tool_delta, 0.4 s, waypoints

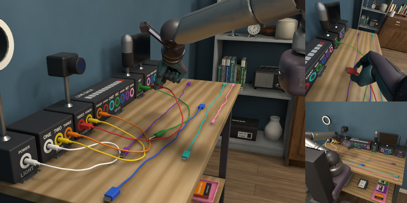R 23 273 979, -39 89 22, 50 0 87, 7, tips 16 31 124, 15 61 126, 7 45 63, -10 42 57, -22 41 51. Base. Camera 1196, 0 32 95, 100 0 0

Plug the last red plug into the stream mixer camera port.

R539434581508501484493t502518495i503482493m500500500r500501499l501500500
